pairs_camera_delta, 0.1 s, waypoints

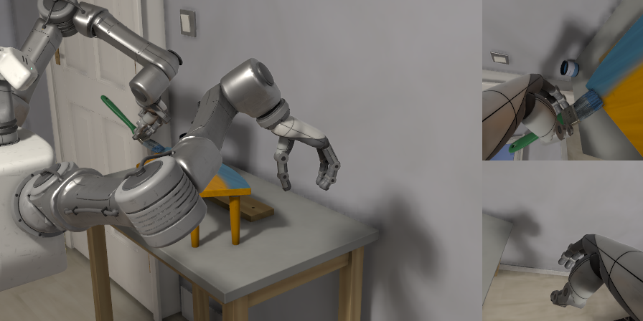R 122 41 1300, 2 94 34, 98 -9 17, 53, tips 13 16 134, 25 85 136, 7 86 135, -11 86 131. L -272 -77 1843, -51 67 54, -44 34 -83, 30, tips 14 -25 134, 26 -72 135, 8 -72 135, -11 -47 60. Base. Camera 745, -2 -94 -34

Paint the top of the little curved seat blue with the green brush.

R: position x=+0 y=+0 z=+0 grip=+1 thumb thumb_x=+0 thumb_y=+0 thumb_z=+0 index index_x=+0 index_y=+0 index_z=+0 middle middle_x=+0 middle_y=+0 middle_z=+0 ring ring_x=+0 ring_y=+0 ring_z=+0 | L: position x=-13 y=-10 z=+2 rotation rx=+0.1 ry=-1.8 rz=-0.1 grip=-15 thumb thumb_x=-3 thumb_y=-43 thumb_z=-17 index index_x=-3 index_y=+22 index_z=-8 middle middle_x=-2 middle_y=+21 middle_z=-10 ring ring_x=+0 ring_y=+0 ring_z=+0 | base forward=+0 left=+0 turn_left=+0.0
